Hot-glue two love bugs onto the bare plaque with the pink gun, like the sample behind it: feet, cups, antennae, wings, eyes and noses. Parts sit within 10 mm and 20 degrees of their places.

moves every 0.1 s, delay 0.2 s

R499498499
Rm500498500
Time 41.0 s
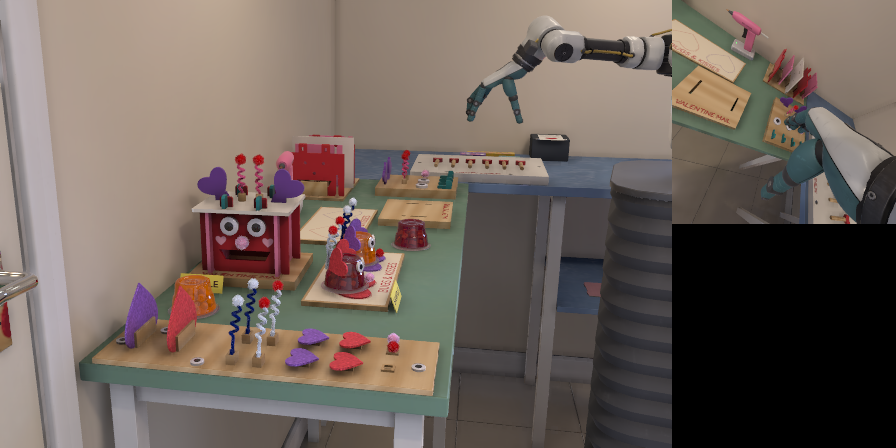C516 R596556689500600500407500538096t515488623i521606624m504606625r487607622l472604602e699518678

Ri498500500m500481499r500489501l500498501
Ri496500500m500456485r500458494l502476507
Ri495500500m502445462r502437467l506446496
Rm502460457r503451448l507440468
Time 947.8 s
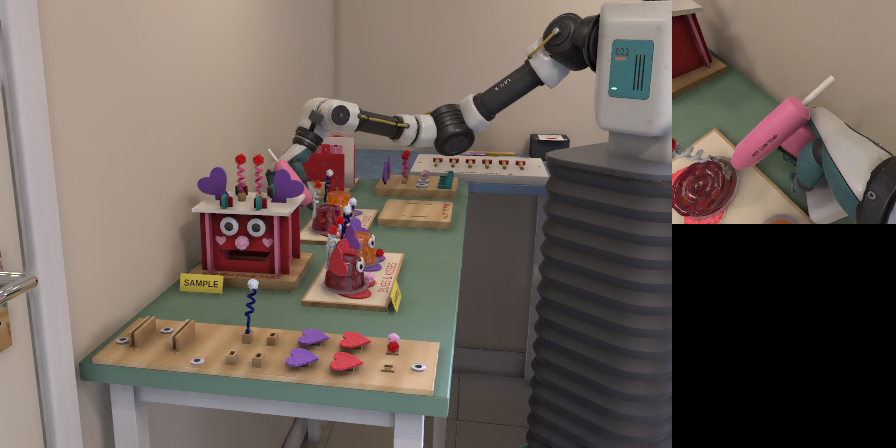C516 R474598637516593468402513488000t482516615i519531590m505532589r492522572l480531577e568561675

Rt497500499i500501506m500506509
Rt494500497i500500504m500499504
Rt493500496i500500504m500495501
hold
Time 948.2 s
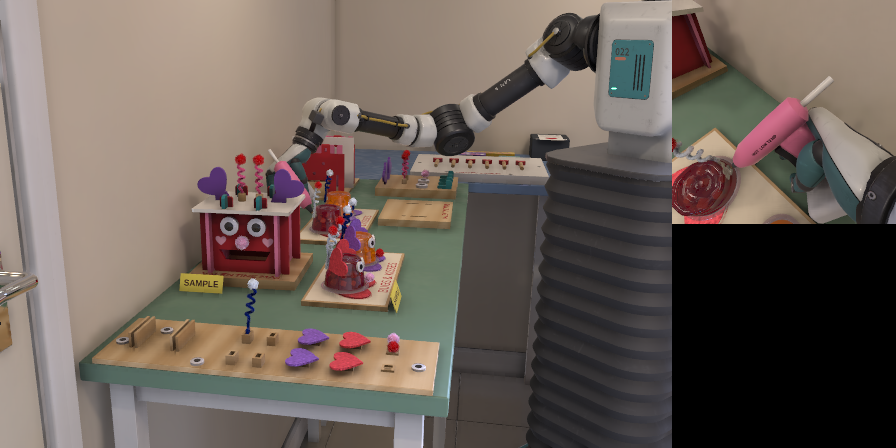C516 R474598637516593468402513488005t481517615i519534600m506540604r491523573l480531578e568561675

hold
hold
hold
R493490504
R489479507
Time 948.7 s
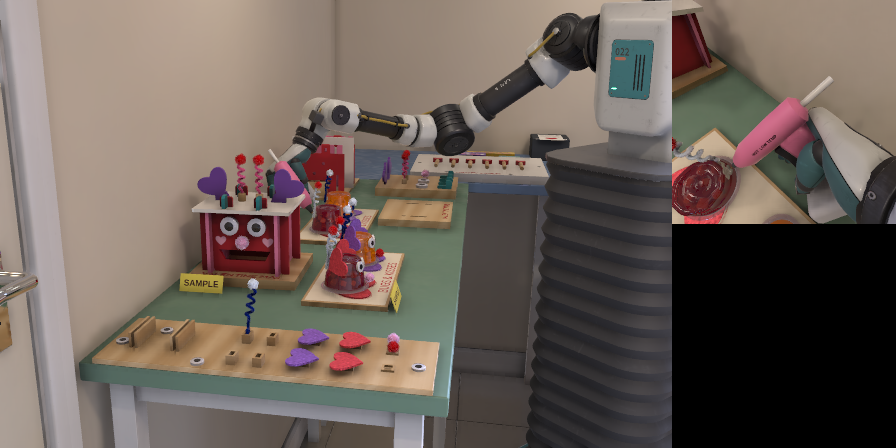C516 R474598638516593468402513488003t475517611i519533603m506535604r491523573l480531578e568561675

R501451504498500500500
R522428496495499500500
R543416483493496500500
R560425463490491499500
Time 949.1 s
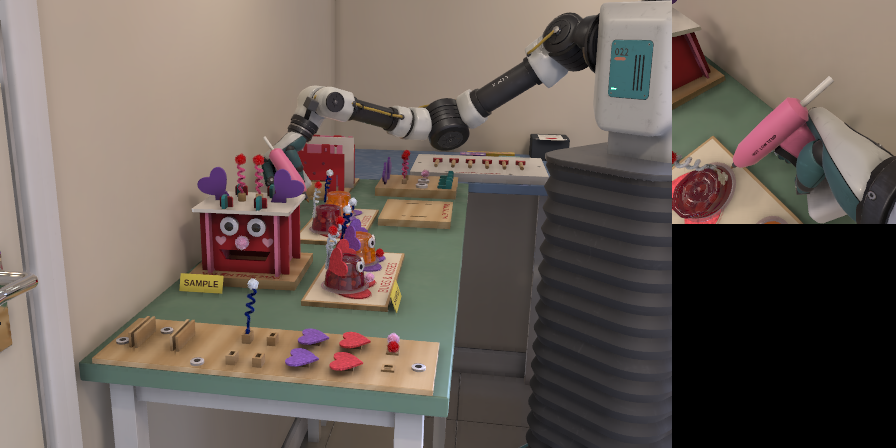C516 R472588639516593466402513488003t475517611i519533603m506535604r491523573l480531578e566558675

R572441444486486498500
R579467430480481496500
R581491423475479494500
R579509424470479491500
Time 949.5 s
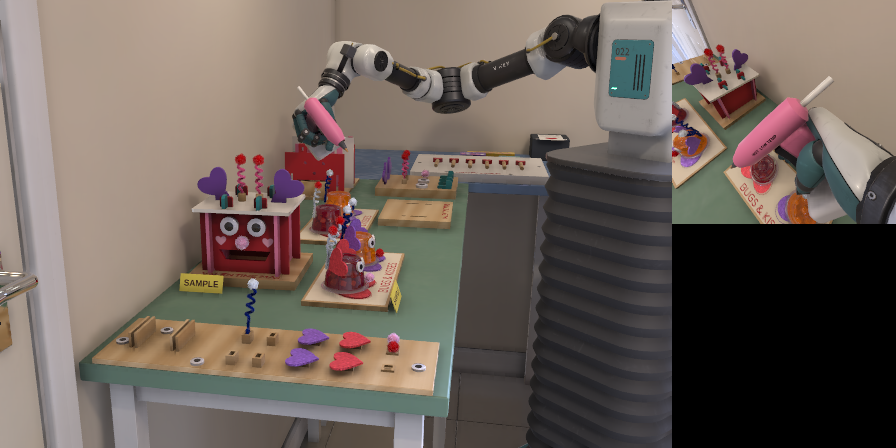C516 R494562624521587456404510474003t475517611i519533603m506535604r491523573l480531578e570540698

R572520434468483489500
R568527443467486488500
R564533450466490487500
R561539454465493486500
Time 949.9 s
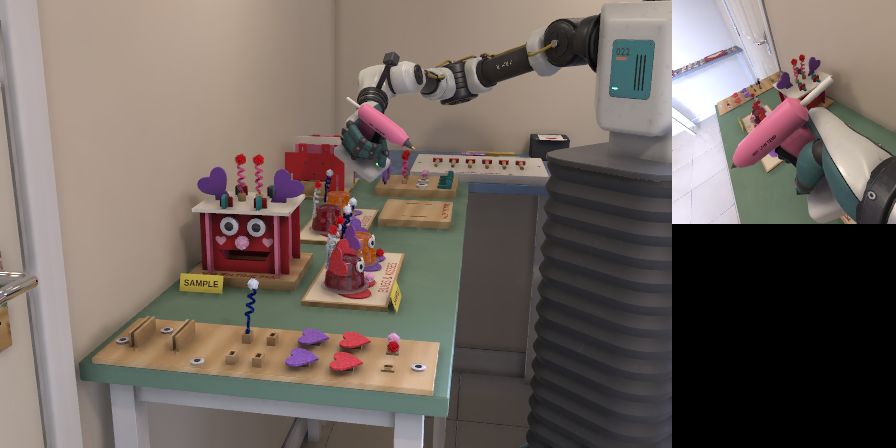C516 R523565597543563436415506448003t475517611i519533603m506535604r491523573l480531578e575536704

R556544458467497485500
R547545463475500487500
R535541469484503491500
R521532481492502495500
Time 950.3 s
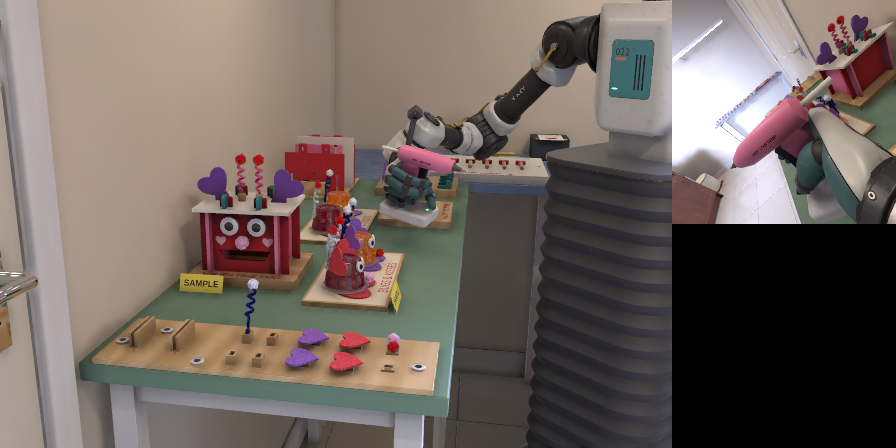C516 R546579581557522421419496441003t475517611i519533603m506535604r491523573l480531578e591567693

R509521492
R502510499500500500500
hold
hold
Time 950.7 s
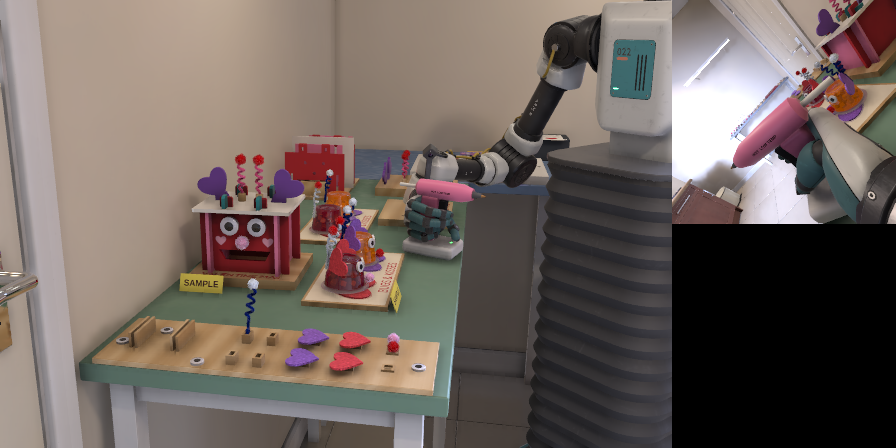C516 R553590574556509418418495443003t475517611i519533603m506535604r491523573l480531578e606582681

hold
Ri500500499m500500499r500500496l502500498
Ri500500499r500500499l501500500
Rt500499500i500501501m500501501r500501501l499501501
Rt499496500i500503502m500503502r499502501l499502501
Rt501493501i501507505m500508504r499504504l498504505
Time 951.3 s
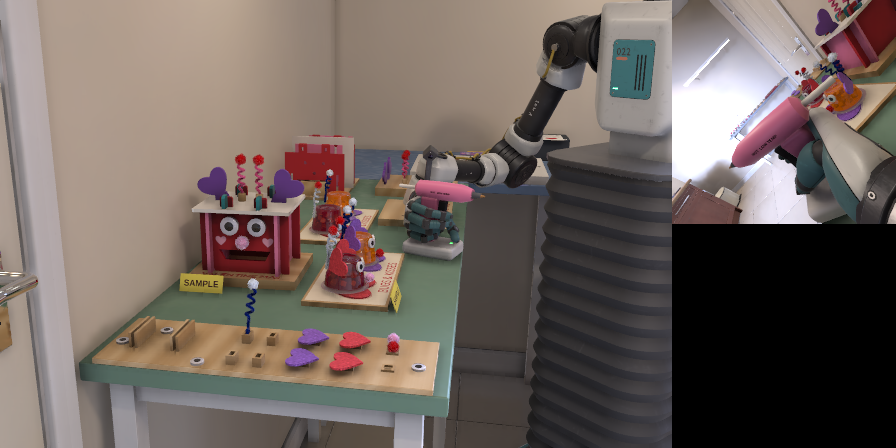C516 R553590574556509418418495443003t475516611i519533602m506535603r492523574l480531578e606582681

Rt517479508i502530518m499533515r497532534l497523527
R497498502t522481510i501541520m497537516r497561544l494559528
R487495518t528488509i501539514m499534513r497556534l494557517
R476491535t521499505i500527505m501524505r499535511l497530501
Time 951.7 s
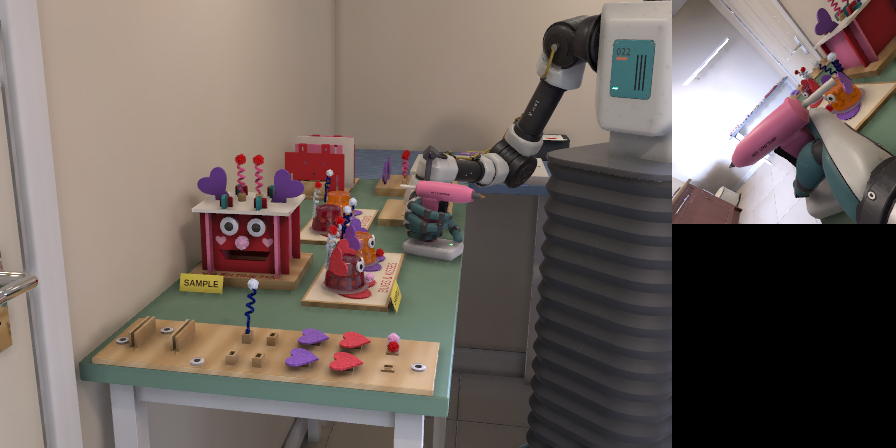C516 R553590574556510418418495443038t484501617i520553617m503556616r489540599l478546600e606582681

R470489546t516505503i500515501m501517503r500514502l500508497
R471488544t509506501i500508500r500507501
R481491527t505504500i500504500m500505501l500503499
R493495510t503502500r500502500
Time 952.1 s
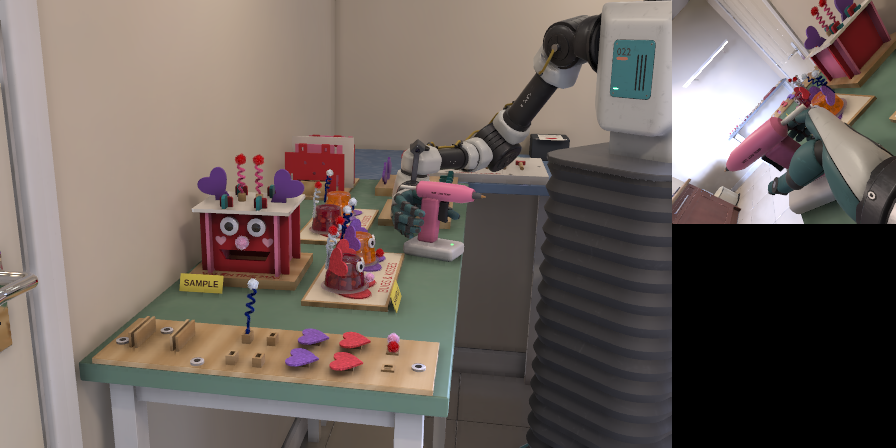C516 R545588585556510418418495443075t509497624i521587625m504587624r488588621l473590609e596571692

Ri500502500r500502500l499504499
Ri500501500m500501500l500502499
hold
Ri500501500m500499500
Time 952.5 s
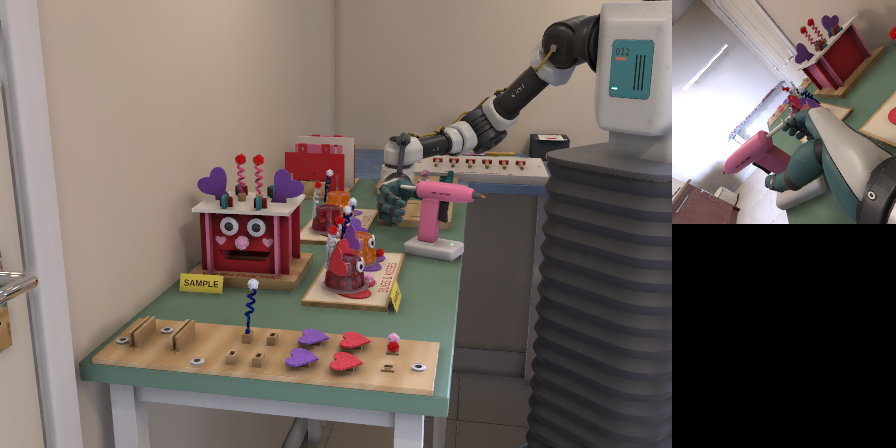C516 R540586592556510418418495443076t514501624i521592625m504592625r488592622l472593608e591564697

Rt500496500i498505500m500486497r500491499l499500500
Rt500492500i496509500m501464481r500466489l502480502
Rt500489499i495511499m502459463r502451465l506454488
Rt500491498i496507498m502470460r503461451l506450461
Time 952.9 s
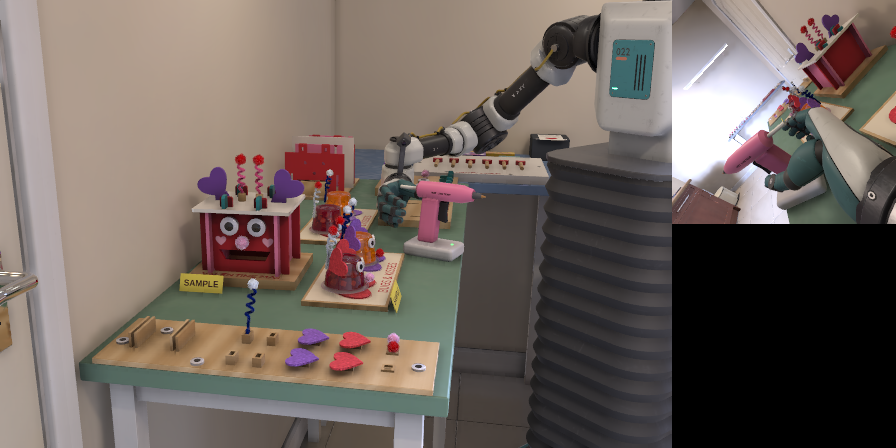C516 R540586592556510418418495443076t515500624i521594625m504588625r488591622l473591609e591564697

Rt501495499m502487471r502483460l503472454
Rl500495468
Rm500499494r500500494l500503487
R500498500t500501500i500499500m500500497r500501497l501501495
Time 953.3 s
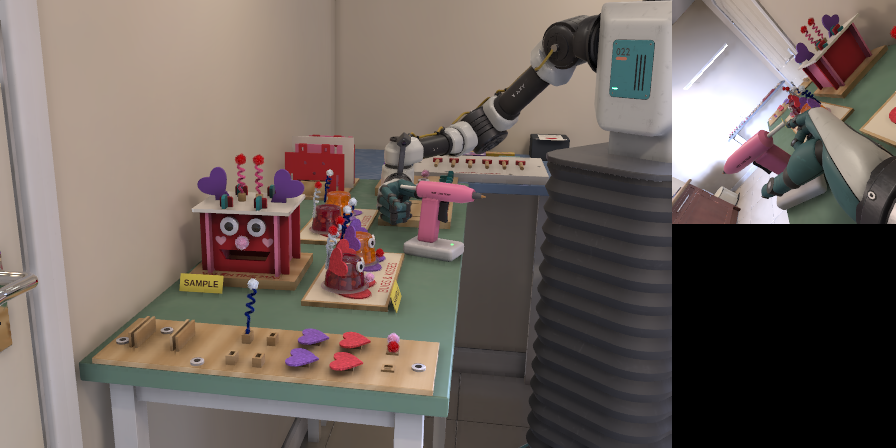C516 R540586592556510418418495443070t515488623i515603625m506544579r490540571l479537568e591564697

R484490510507501503500t500511502i500488501l501501497
R459478525518503509500t500516501r500500499
R437467538527505515500t500514500i500492499
R425461544531508521500t500510500i500492499
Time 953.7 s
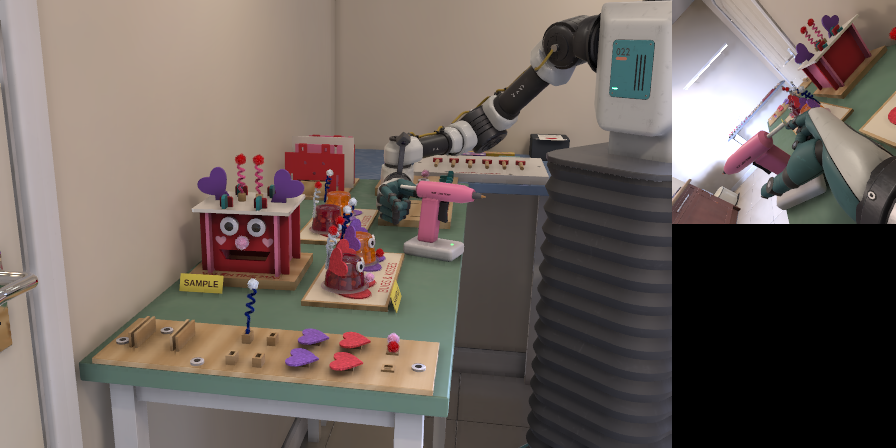C516 R537585595555515418417496444059t515494624i515594627m506544574r490540566l479539560e586557700

R421458544532510525500t500513500i500490500
R420469547530513525500t500514500i500488500
R420492552526517521500i500488500
R423523556522522514500t500509500i500488500
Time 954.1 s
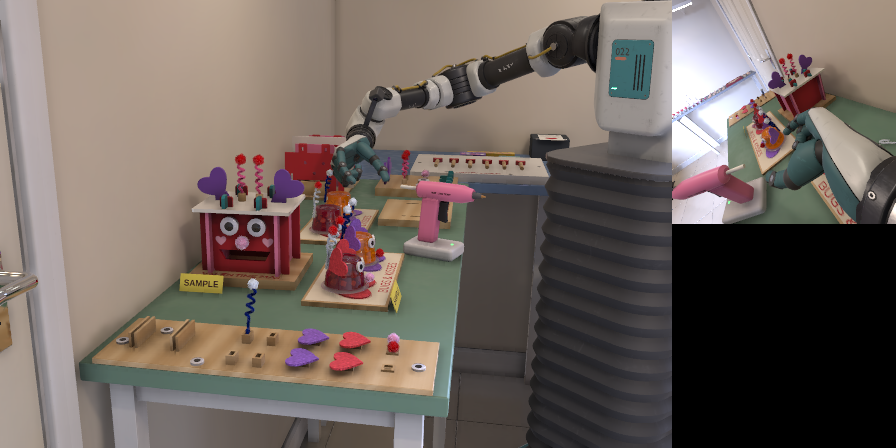C516 R512574609540554426414495450040t515509625i515584625m506544574r490540566l479539560e576535705

R432551553518526506500t500508500i500489500
R444569545515527499500t500508500i500494500
R459576533512525494500t500502499i500495499
R474566518508520493500t501514496i502483495m500500498r500500498l500500498
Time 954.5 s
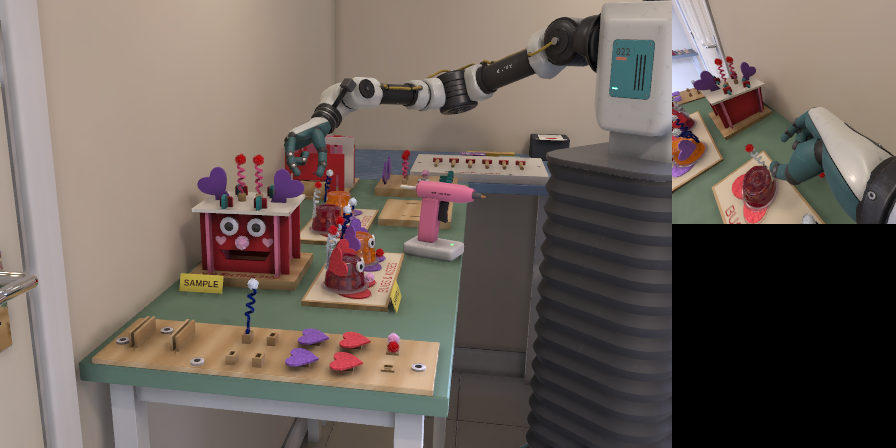C516 R478583633507581442404490475017t515523624i515568626m506543574r490540566l479539560e574551694

R489547503505512495500t500502499i500497499m499500500r500500499l500499500
R499525495t500511498i501491498m500500498r500500498l500500499
R503510494t499496502i499505502m500500501r500500501l500500501
R503503497t500505499i500496499m500500499r500501499l500501499
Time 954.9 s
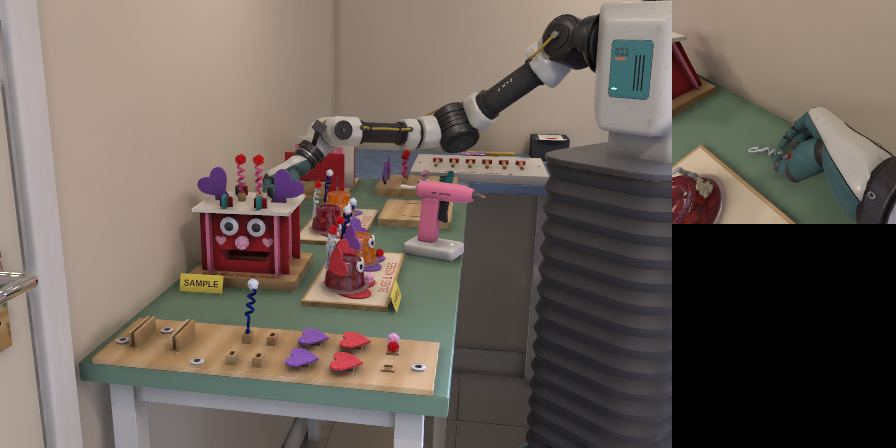C516 R468605640501586449400499496004t516532622i516558623m506543573r490540565l479539559e572562680

Rt499493502i498510502m500500502r500500501l500500501
Rt500495502i499509502m500500501r500500501
Ri499510502
Rt499495501i500502500
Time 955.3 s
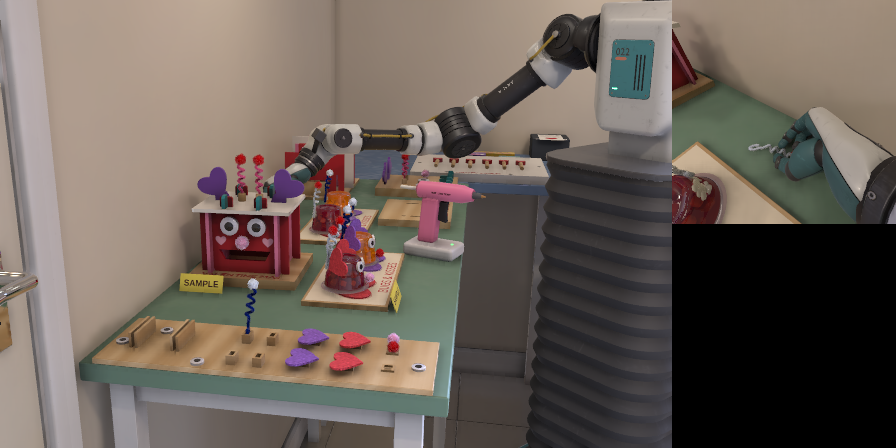C516 R469607639501586450400499496003t515533623i516559624m506543573r490540565l478539559e573563679

Rt499504500i500494500
R502500497t499505500i500494500
Ri500494500
Ri501496500
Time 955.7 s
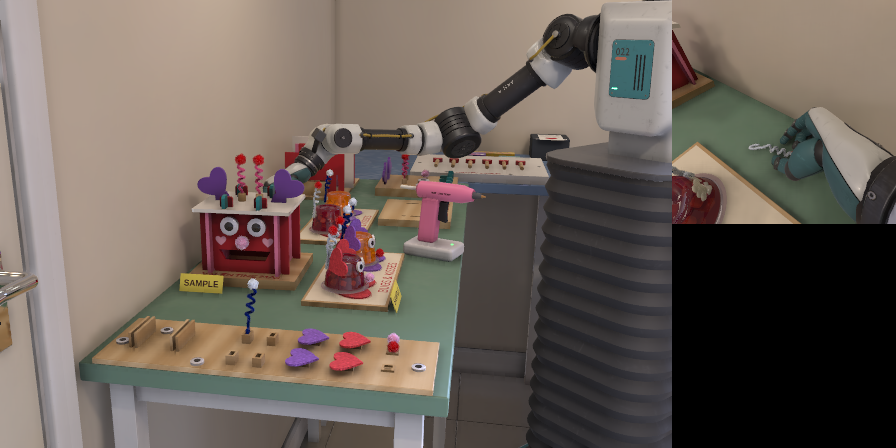C516 R468607639501586450400499496009t516530624i515565626m506543574r490540566l478539560e573563679

R501495498t500514495i502485495m500500499r500500499l501500499
R501483499t502527489i505473488m500500497r500500497l501500497
R501477499t502523491i504478490
R501481499t501513496i502487495m500500497r500500497l501500497
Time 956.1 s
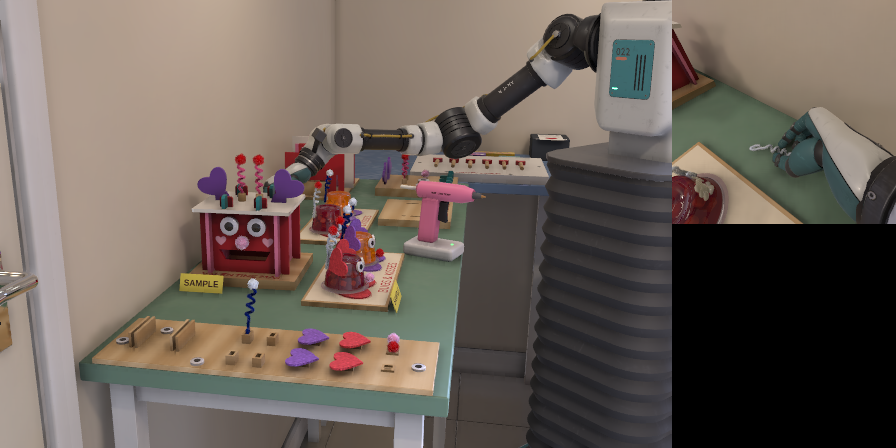C516 R469606638501586450400499496000t515536624i516557625m506544574r490540565l479539559e573563679

R502492499t501508497i501492497m500500497r500500497l501500497
Rm500500497r500500497
Rt501507498i501493498m500500497r500500497l500500498
R502497499501499501500t500505498i500495498m500500497r500501497l500500498
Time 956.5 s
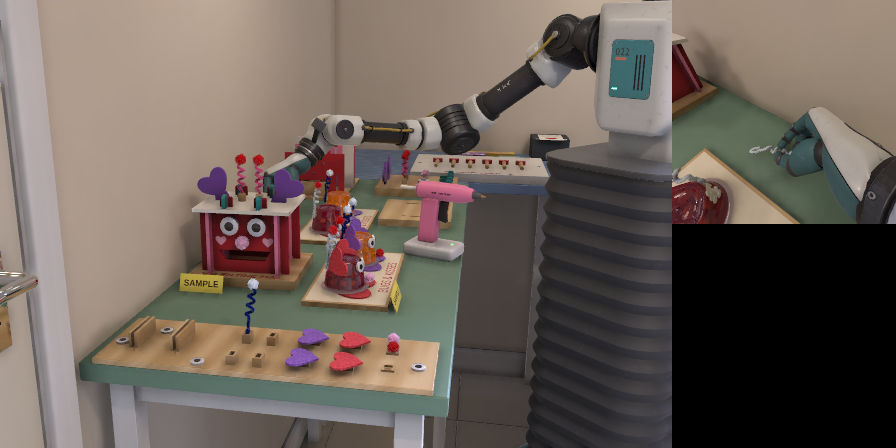C516 R469601638501586450400499496000t515537624i516557625m506544570r490540562l479539556e572561681

R503487496510496509500t501504499i500496499m500500497l500501498
R506475491520493518500t500502499i500498499m500501498r499502499l500501499
R512467486530489529500m500501500r499501501l500501501
R519468484535487536500m500500501
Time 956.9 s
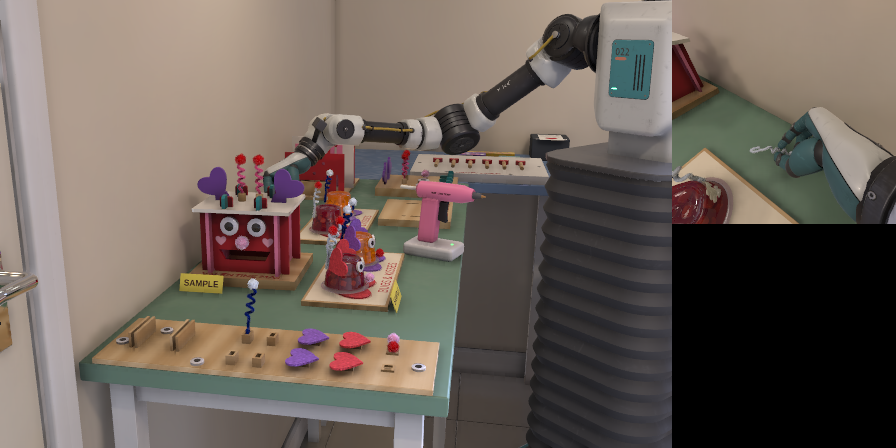C516 R469599638497590456401493493000t515536624i516557625m506544566r491541558l479540553e574562682

R526475485535487539500m500499502r500500502
R531484486531487537500l500500501
R534492488528487534500t500502500i500498500m500500502
R534496488525488530500i500499500r500500501l501499501
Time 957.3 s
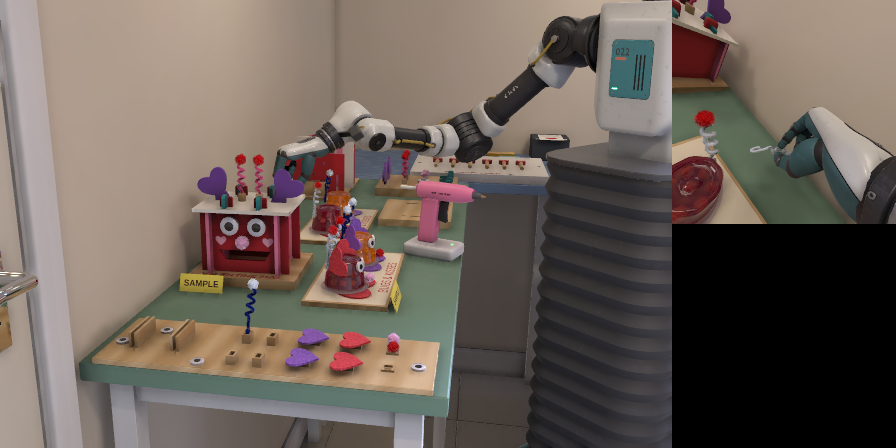C516 R474588634458590493415458467000t515536624i516557625m507544567r490541560l479541554e586570685

R534500489523489527500t500501500m500500502r500500502l501499502
R531502488521490523500
R527504487519491520500m500500502
R520504487514494514500r500500501l500500501
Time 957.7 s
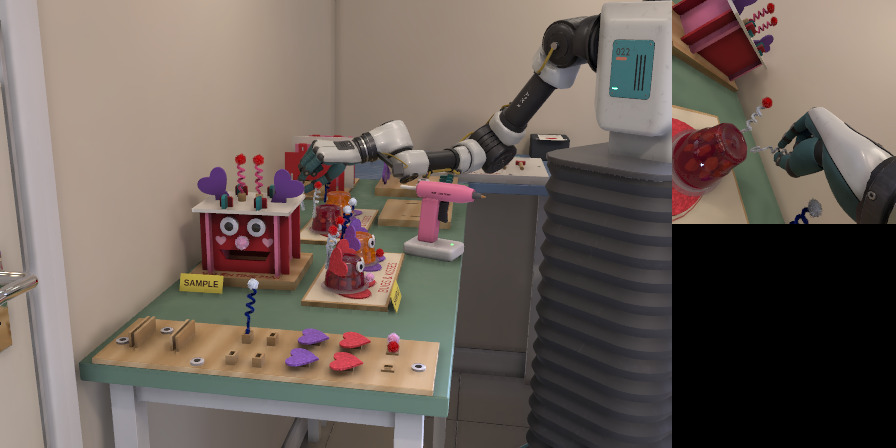C516 R484585631429570509439445443000t515536624i516558625m507544569r490541561l479540555e597574687

R515503489507496507500
R510500492
R507498494
R504499496m500500501r500499501
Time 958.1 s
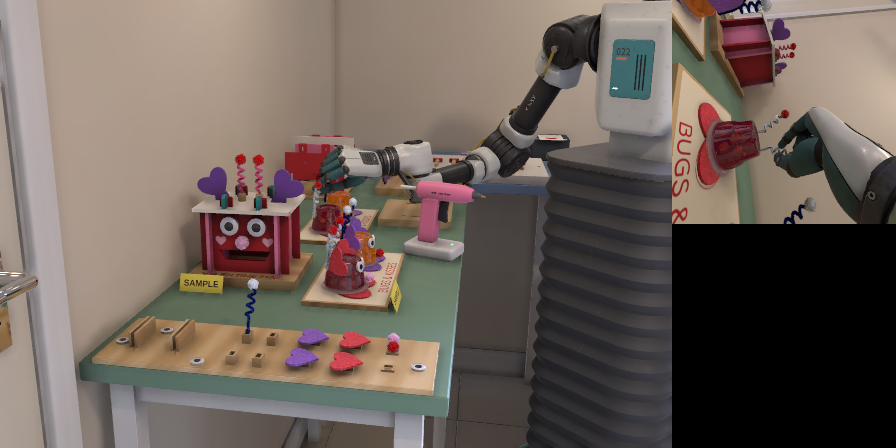C516 R493586627416552514456447428000t515535624i516558625m507544571r490541563l479540557e605577688

R502499498
hold
hold
hold
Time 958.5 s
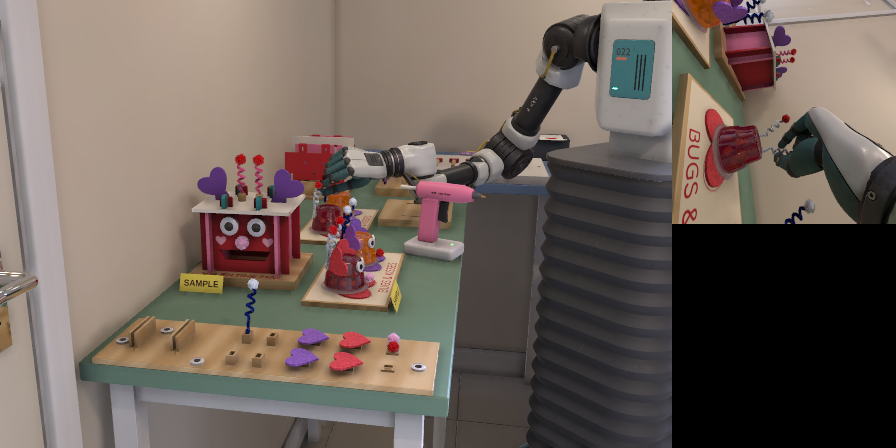C516 R494586626416552514456447428001t514535624i516558625m507544571r490540564l479540557e605578688

hold
hold
R500499499
R499499499
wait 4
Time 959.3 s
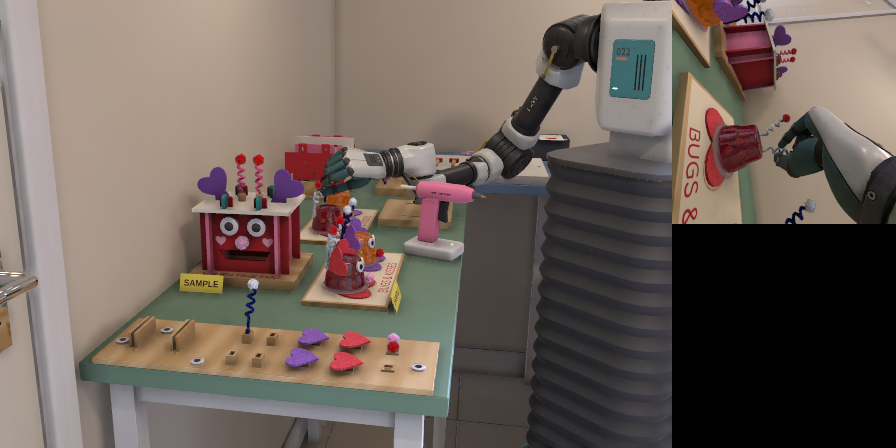C516 R494587626416552514456447428001t514535624i516558625m507544572r490540564l479540557e605578688

R501498498
R502498498
R502498497
hold
Ri500499500
hold
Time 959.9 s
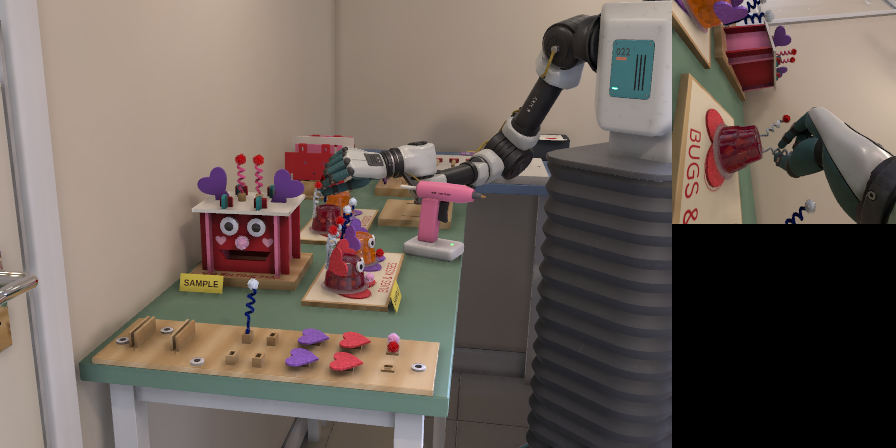C516 R494587626416552514456447428000t514535624i516557625m507544572r490540564l479540557e606578687

hold
hold
hold
hold
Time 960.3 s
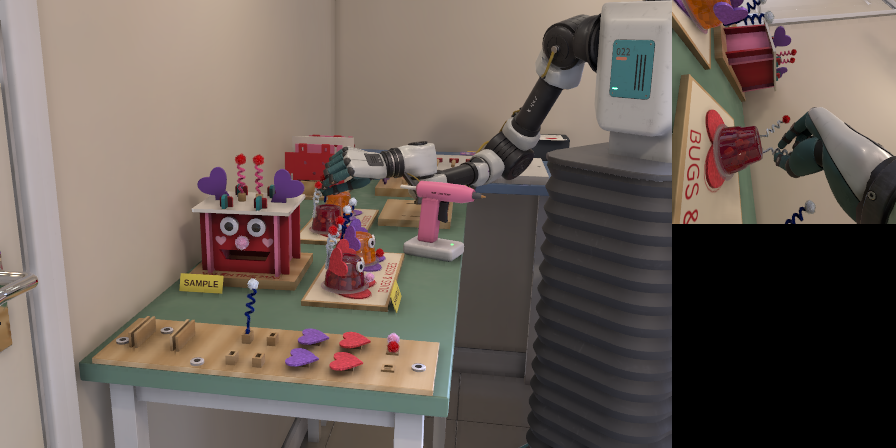C516 R494587626416552514456447428000t515535624i516557625m507544572r490540564l479540557e606578687

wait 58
R501498499
hold
hold
R501498499
hold
hold
hold
hold
hold
hold
Rt501499500i500502500m500500501r500500501l500500501
Rt500495500i499505500m500500502r500500502l500500502
Rt500493500i499507500r500500502
Ri499506500m500500502
hold
hold
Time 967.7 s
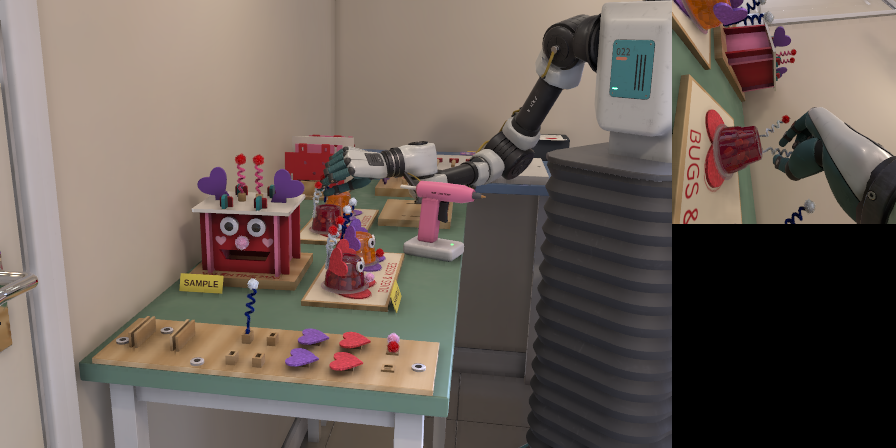C516 R494586626416552514456447428009t515530624i515564625m507544574r490540566l478539559e606578687

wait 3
R506496498
R513493497
R520487497
R522483497
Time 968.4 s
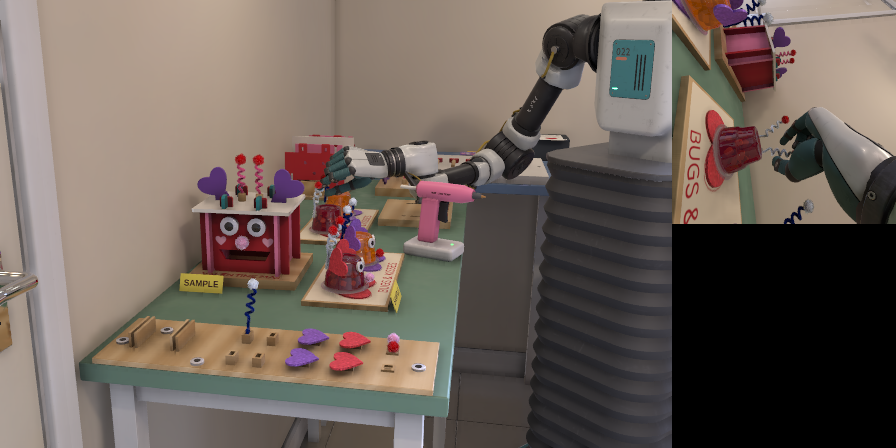C516 R495586625416552514456447428011t515529624i515565625m507544575r490540566l478539559e606578688

R520482498
R515485498
R509491498
hold
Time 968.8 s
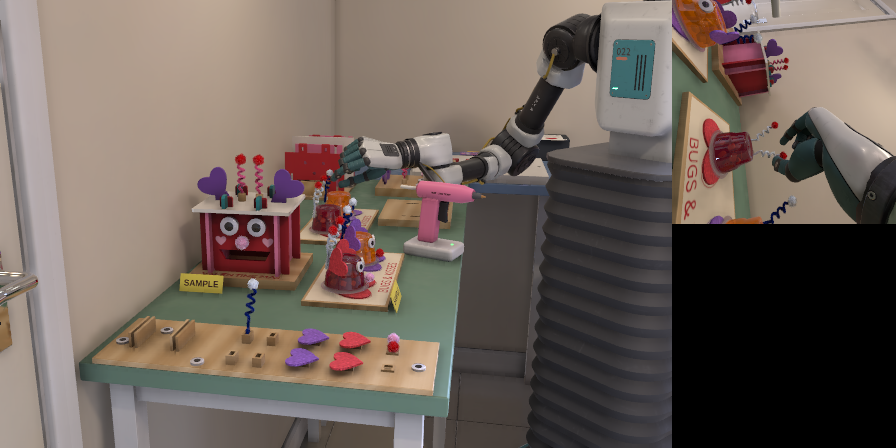C516 R503580625416552514456447428011t515529624i515565625m507544575r490540566l478539559e610576692

hold
hold
R507487496507500504500t500499500i500501500
R515474493515499509500
R523459491522499513500
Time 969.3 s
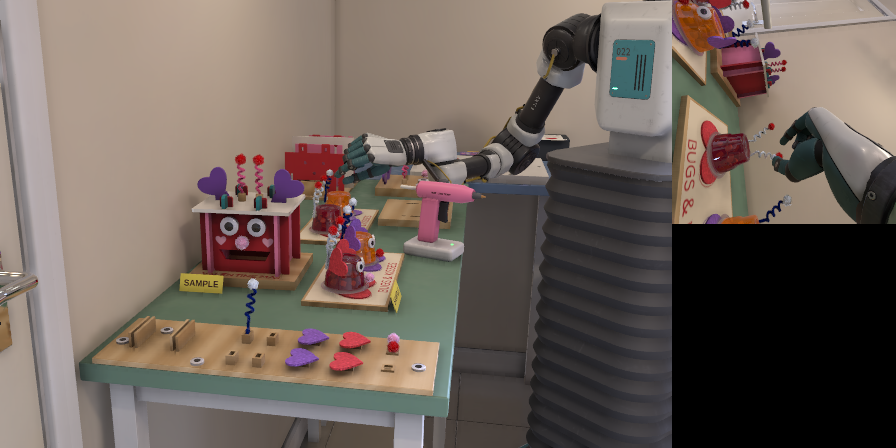C516 R504579625416552514456447427011t515529624i515565625m507544575r490540566l478539559e610576692

R526453491524499514500
R522457490517498509500
R515467489508496502500
R505482484497494492500
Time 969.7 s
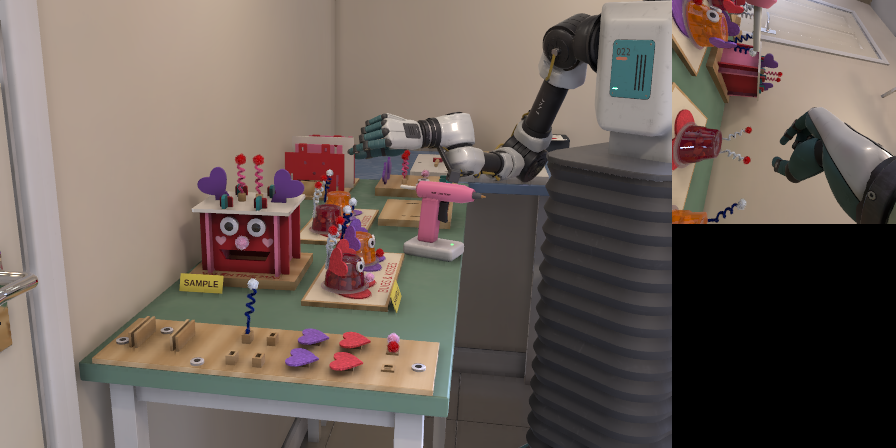C516 R512564623409533524464462415012t515528624i515566625m507544575r490540566l478539559e615580688

R498494479488493485500
R492502474482492480500
R489505473480493477500
R489504478484495479500
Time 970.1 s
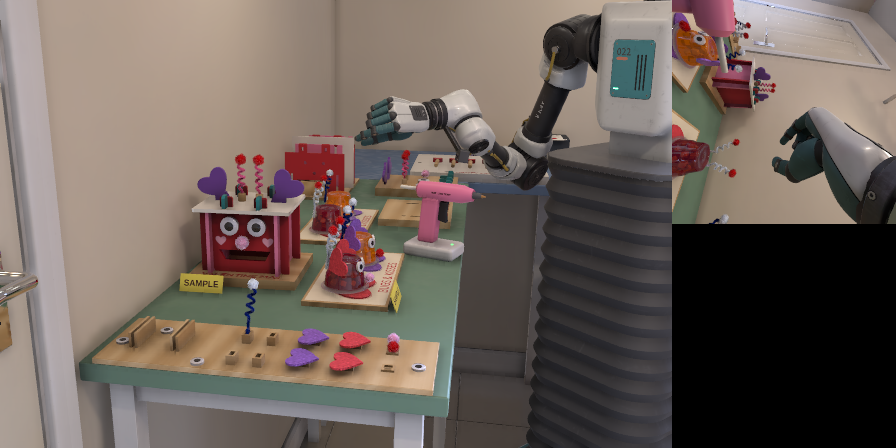C516 R514559617411544515466461414012t515528624i515566625m507544575r490540566l478539559e613583681

R491502485489497483500
R495500492
R498498497498500496500
hold
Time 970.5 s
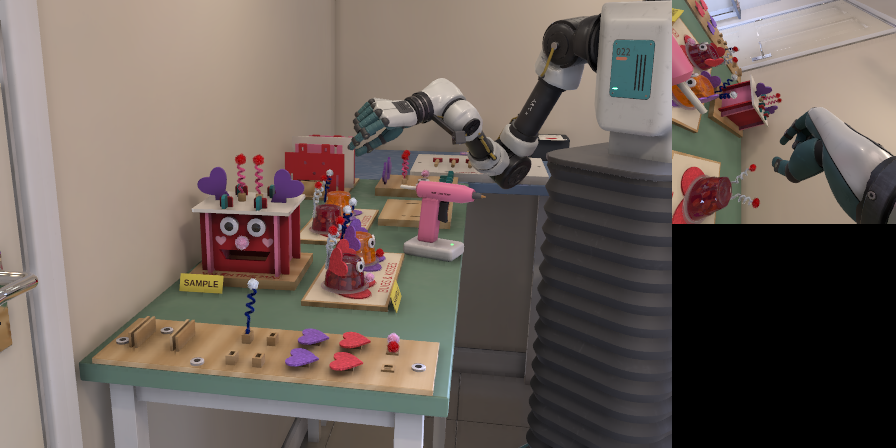C516 R510561609425567498460454421012t515528624i515566625m507544575r490540566l478539559e600581678

R501498499
hold
B501502501
B504507502
B509515505
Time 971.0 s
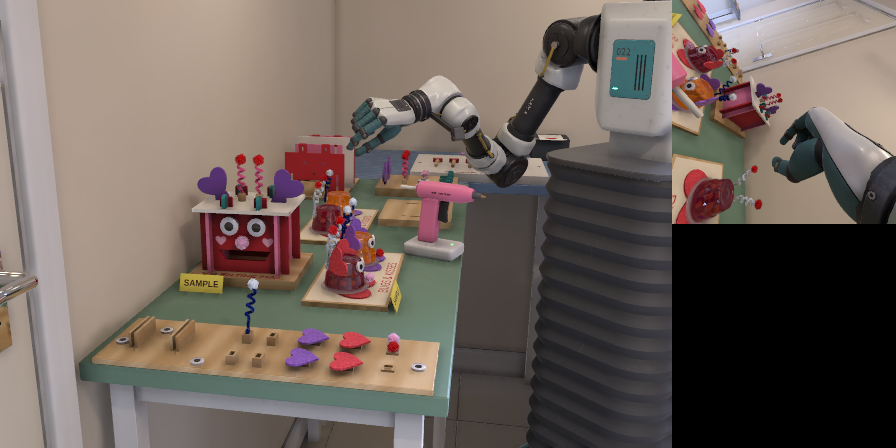C516 R510561609426567498460454421012t515528624i515566625m507544575r490540566l478539559e600581678

B514524508
B519532511
B523539513
B526545516
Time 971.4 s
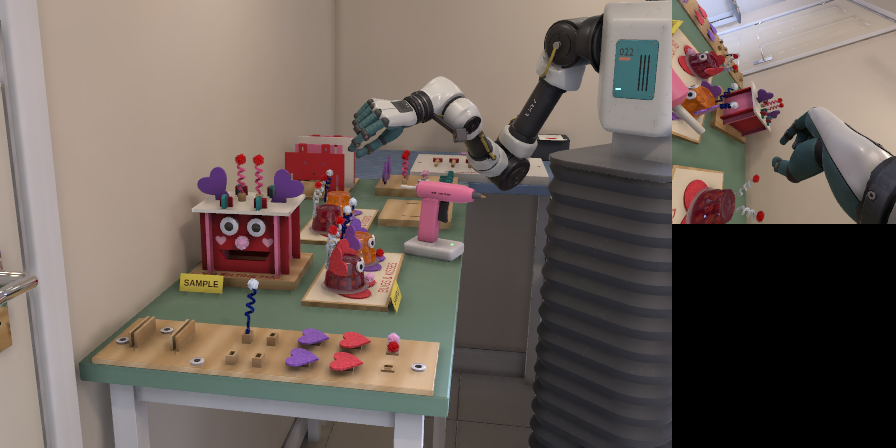C516 R511561602426567497461454421012t515528624i515566625m507544575r490540566l478539559e600582670

B529552518
B532556520
B535560520
B536562521
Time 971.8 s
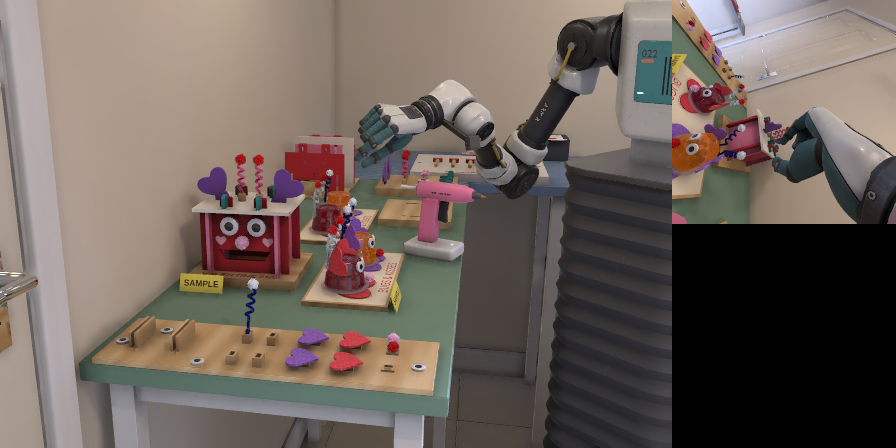C516 R514561570426567494465454419012t515528624i515566625m507544575r490540566l478539559e600581640

B537565522
B537565523
B536563522
B535561521
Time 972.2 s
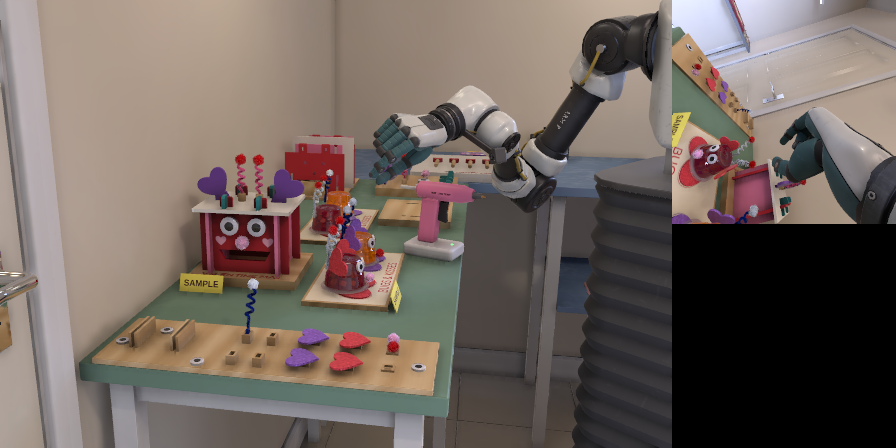C516 R519561536427567490469454417012t515528624i515566625m507544575r490540566l478539559e601581615

B533558520
B531554519
B528549517
B525543515
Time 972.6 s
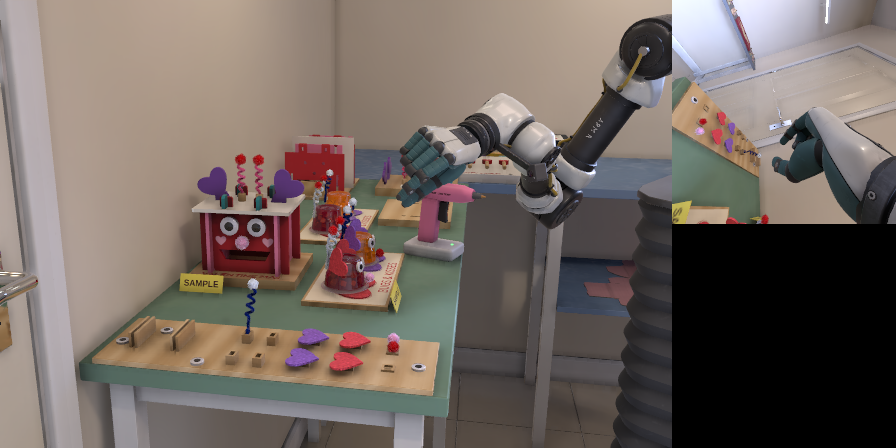C516 R527561499428567486474454415012t515528624i515566625m507544575r490540566l478539559e603581584

B521536512
B517529510
B512521507
B507512504
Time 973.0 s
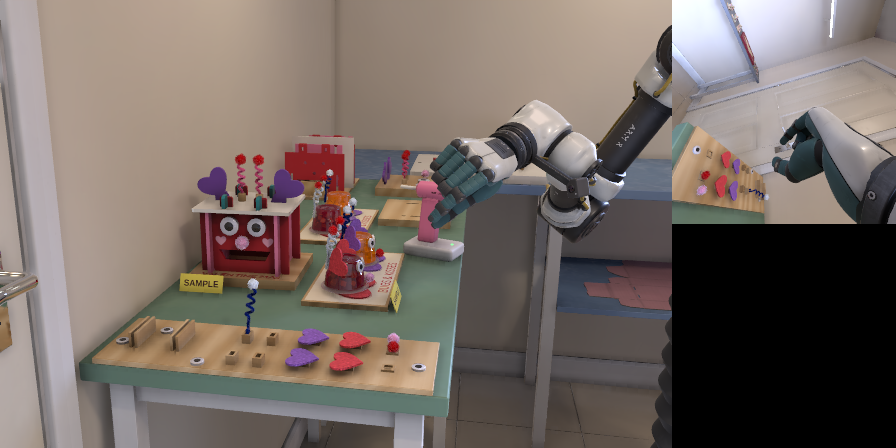C516 R535561472428567483478454414012t515528624i515566625m507544575r490540566l478539559e607581561

hold
hold
hold
hold
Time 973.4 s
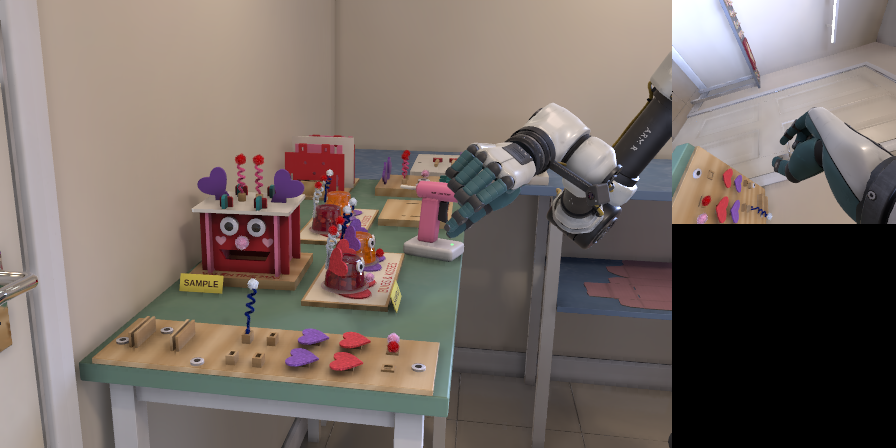C516 R537561463428567482479454414012t515528624i515566625m507544575r490540566l478539559e608580553

hold
hold
hold
R501499499
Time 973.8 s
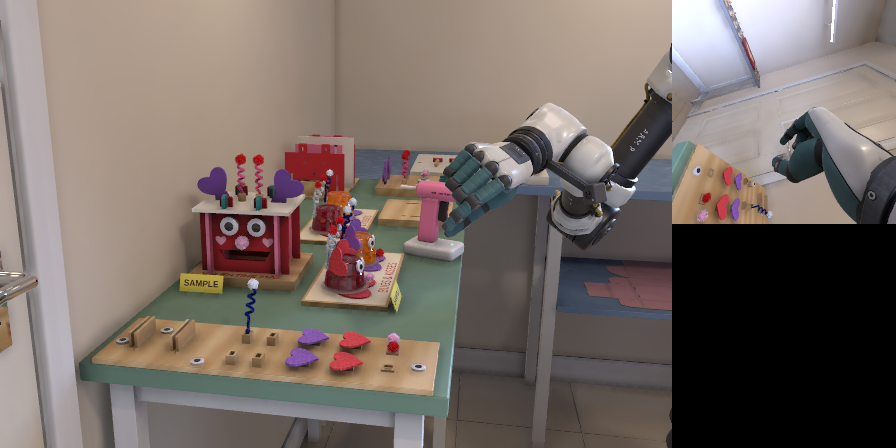C516 R537561464429567481479454414012t515528624i515566625m507544575r490540566l478539559e608581553

hold
hold
hold
R488504501500505499500
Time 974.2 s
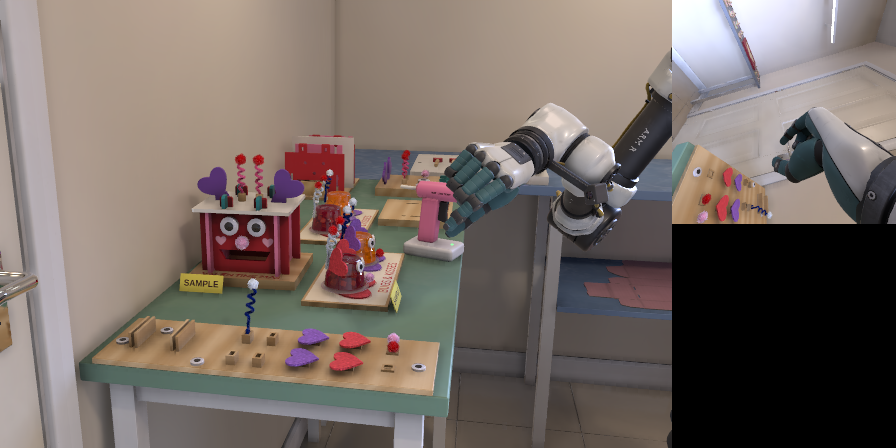C516 R537561464428567481479454414012t515528624i515566625m507544575r490540566l478539559e608581553

R472510505500511498500
R455518509500518497500
R445522511501522497500
R438525512501524497500
R436525512501525497500
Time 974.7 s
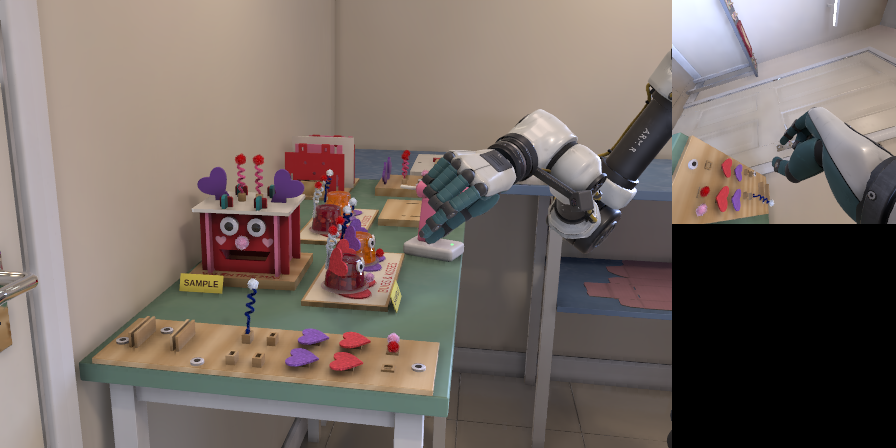C516 R528565466428569490468454417012t515528624i515566625m507544575r490540566l478539559e607582549

R436525513501525497500
R437525514501525497500
R439525513501524497500
R442523512500523497500
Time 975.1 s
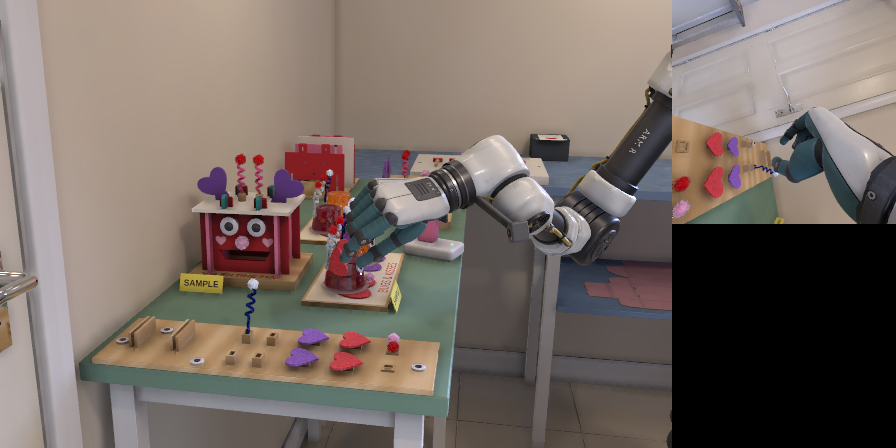C516 R504575472432573513441458431012t515528624i515566625m507544575r490540566l478539559e601582535

R455517509500518498500
R469511507500513499500
R485504504
R495500502500503501500
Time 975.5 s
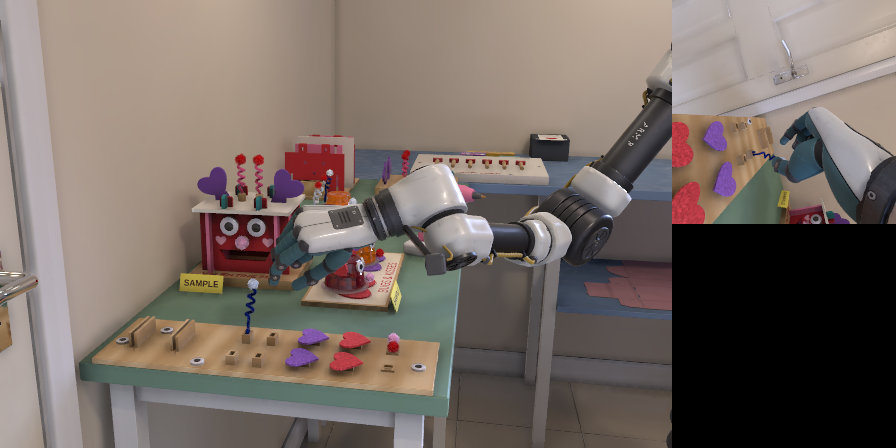C516 R482585477443575532422461451012t515528624i515566625m507544575r490540566l478539559e592576519

hold
hold
hold
hold
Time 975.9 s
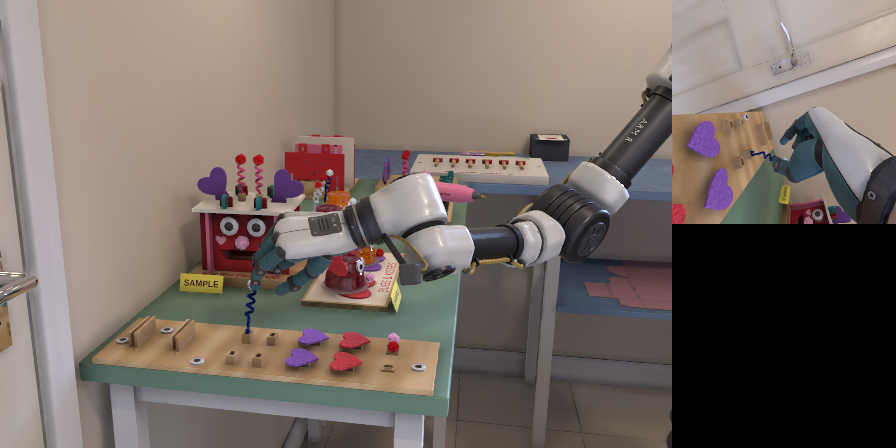C516 R478587479444575535419461456012t515528624i515566625m507544575r490540566l478539559e590574516

hold
hold
R502497501
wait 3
R495505504
